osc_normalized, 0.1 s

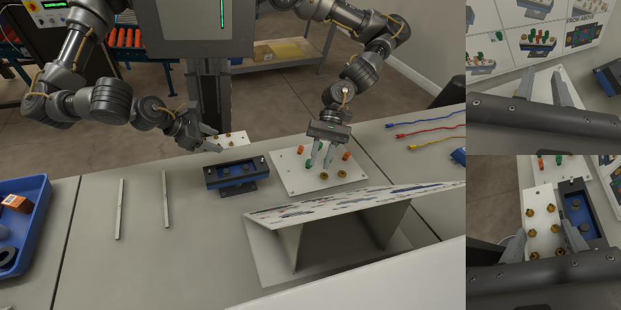R 407 52 951, -17 75 -64, 98 22 0, 59. L 473 355 916, 72 -26 -64, -34 -94 0, 28. Camera 867 91 1429, -64 2 -76, 2 100 0

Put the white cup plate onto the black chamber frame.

[0.080, 0.068, 0.009, 0.000, 0.000, 0.000, 0.10, 0.000, 0.000, 0.000, 0.000, 0.000, 0.000, 0.48]
